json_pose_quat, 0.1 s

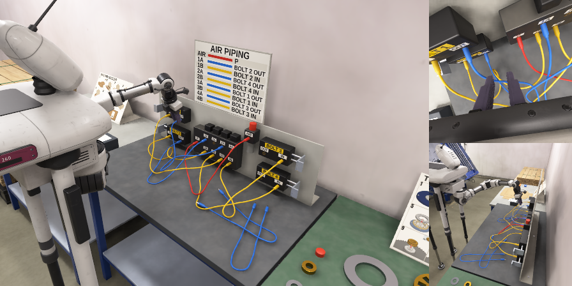R 833 209 1093, 35 7 -93, -12 -99 -11, 23. Base. Camera -150 -853 1705, 69 57 -46, 65 -76 4
{"arm": {"position": [0.833, 0.209, 1.093], "rotation": [0.046, -0.981, 0.067, -0.177], "gripper": 0.023}, "base": [0.000, 0.000, 0.000]}

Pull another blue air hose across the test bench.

{"arm": {"position": [0.804, 0.155, 1.087], "rotation": [0.033, -0.978, 0.114, -0.170]}}
